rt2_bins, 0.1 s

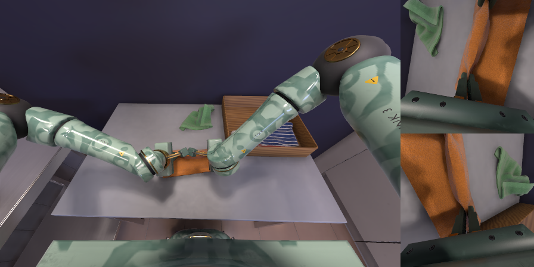R 436 -44 841, 55 9 -83, 83 8 56, 7. L 423 110 841, 56 -15 -81, -83 -8 -56, 5. Base. Head 0 52. Camera 152 0 1339, 62 0 -79, 0 -100 0

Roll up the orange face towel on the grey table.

0 130 128 129 128 128 128 244 130 128 129 129 127 128 245 128 128 128 128 128
